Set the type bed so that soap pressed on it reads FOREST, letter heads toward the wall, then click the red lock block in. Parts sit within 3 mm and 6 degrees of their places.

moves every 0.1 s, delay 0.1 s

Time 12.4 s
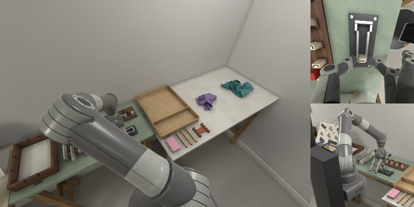C547 R439700374503600495547494412029t500473676i530618663m500525678r470615665e447569302

R500487500i500506495r500505496
R498480506i500504497r500505496
R494480519r500505495
R490485533r500505496
R486493544r500505496
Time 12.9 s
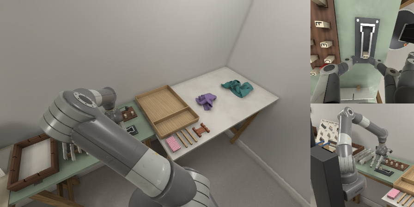C547 R435691384503600495547494412030t500472676i530625657m500525678r470622659e448568304

R484499549
R484501551r500501499
R484501550r500501499
R484500548
R485501544
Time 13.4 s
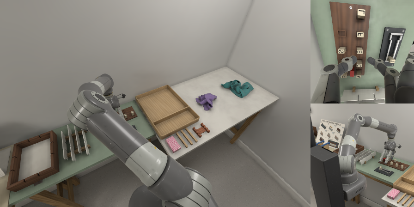C547 R428691409504600494547493412030t500472676i530625657m500525678r470623658e449586325

R488504536
R492507524
R496507512
R498505503
R500502500
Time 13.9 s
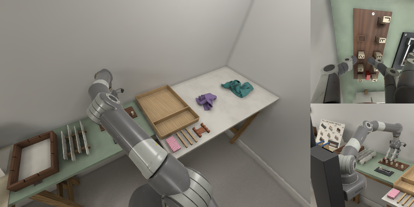C547 R424694420503600494547493412030t500472676i530625657m500525678r470623658e452597335

hold
hold
hold
R500508500
R500515500
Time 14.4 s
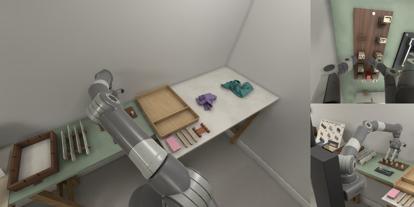C547 R424696420503600495548494412030t500472676i530625657m500525678r470623658e452597335

R500515501
R500509501
hold
hold
R500500500
hold
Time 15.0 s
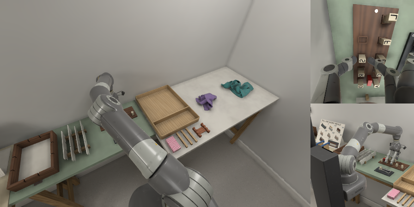C547 R424700420503600495548494412030t500472676i530625657m500525678r470623658e452600335

Rt500504500m500496500
Rt500505500m500495500
hold
Rt500505500m500495500
Rt500505500m500495500
Rt500505500m500495500
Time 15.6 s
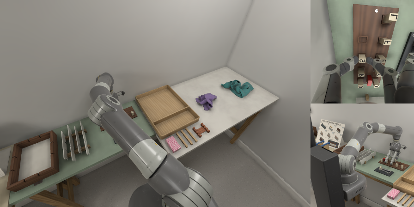C547 R424700420503600495548494412017t500479676i530625657m500519678r470623658e452600335

Rt500502499m500497499r500501499
Rt500506497i500497502m500489495r500499501
Rt500511495i500493506m500482492r500495504
Rt500513495i500490508m500480492r500491507
R500499500i500492506r500491507
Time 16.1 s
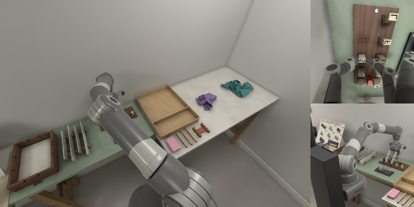C547 R424700420503600495548494412015t500480675i530616665m500517677r470618663e452600335

R500493500i500494504r500492506
R501485499r500492505
R503476494i500501500m500481492r500492505
R506473487r500493505
R511480474i500503498r500492504
